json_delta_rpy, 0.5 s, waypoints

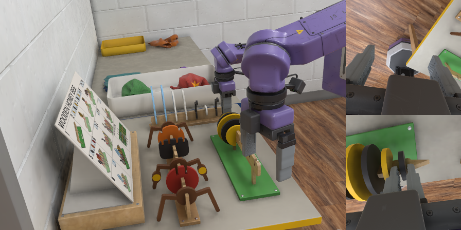R 333 -399 122, -1 1 -100, -31 -95 0, 15. L 590 140 288, 0 0 -100, 0 -100 0, 94. Base. Camera 982 625 688, -36 -83 -42, -90 43 -10

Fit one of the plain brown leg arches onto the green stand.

{"right": {"position": {"x": 38.6, "y": -17.0, "z": 46.1}}, "left": {"position": {"x": 0.0, "y": 0.2, "z": -0.3}}}
